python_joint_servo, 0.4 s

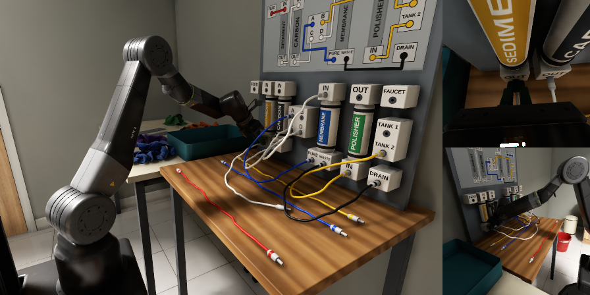R joints -24 40 72 -27 34 42, 743 175 890, 63 0 -77, 0 -100 0, 12. Torso joints 273. Base. Camera 90 -628 1171, 47 83 -29, 87 -50 -1
arm.servo_j([-0.415, 0.695, 1.255, -0.473, 0.599, 0.726])
arm.gripper.move(0.012)
torso.move(0.273)
base.move(0.000, 0.000, 0.000)

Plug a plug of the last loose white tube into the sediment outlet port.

arm.servo_j([-0.415, 0.692, 1.258, -0.471, 0.601, 0.724])
arm.gripper.move(0.025)
